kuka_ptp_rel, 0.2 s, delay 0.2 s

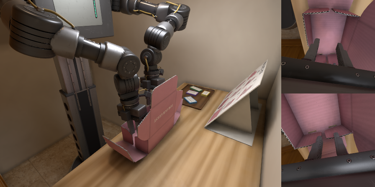R joints 74 5 -109 75 -62 -18 63, 528 -55 82, 14 2 -99, 98 12 14, 29. L joints 76 18 -104 98 -66 -22 74, 485 95 132, 14 -11 -98, 99 -4 14, 42. Torso joints 932. Base. Camera 887 -366 488, -65 62 -45, 70 71 -3

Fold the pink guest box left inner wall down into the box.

R: PTP_REL {A1 0.01, A2 0.01, A3 0.01, A4 0.05, A5 -0.01, A6 -0.02, A7 0.03}
R: GRIP(30.6)
L: PTP_REL {A1 2.80, A2 3.72, A3 -3.04, A4 5.50, A5 0.62, A6 -1.93, A7 -9.79}
L: GRIP(33.3)
